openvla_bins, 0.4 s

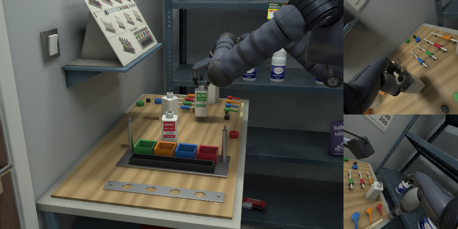R 319 -273 1688, -22 73 65, -50 -66 56, 96, tips 15 -12 123, 21 106 124, 4 106 125, -13 107 122, -28 104 102. L 128 -123 1578, 0 93 36, 94 12 -33, 11, tips 15 -28 124, 16 -65 125, 6 -44 68, -9 -40 61, -20 -39 55. Base. Camera 610, -1 -94 -35

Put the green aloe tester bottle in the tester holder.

128 128 128 128 128 128 255 128 128 128 128 128 128 128 128 128 128 128 128 128 128 128 77 142 78 128 132 128 0 128 128 128 128 128 128 128 128 126 128 127 126 128 128 126 128 128 128
